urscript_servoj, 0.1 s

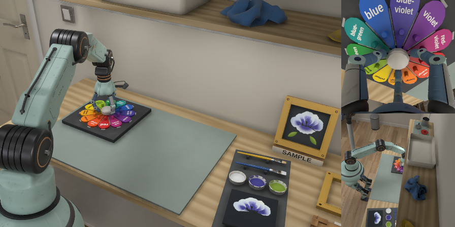R joints -21 53 65 -3 54 -163, 579 235 57, 0 0 -100, -99 -11 0, 59, tips 0 -38 146, 33 19 146, -32 19 146. Torso joints 282. Base. Camera -472 -698 912, 73 42 -54, 50 -86 1
servoj([-0.3730, 0.9331, 1.1410, -0.0574, 0.9445, -2.8516])
rq_move(149)
set_thumb([0.000, -0.038, 0.146])
set_index([0.033, 0.019, 0.146])
set_middle([-0.032, 0.019, 0.146])
set_torso([0.282])
set_base([0.000, 0.000, 0.0000])

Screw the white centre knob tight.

servoj([-0.3730, 0.9331, 1.1410, -0.0574, 0.9445, -2.8341])
rq_move(158)
set_thumb([0.000, -0.034, 0.146])
set_index([0.029, 0.017, 0.146])
set_middle([-0.028, 0.017, 0.146])
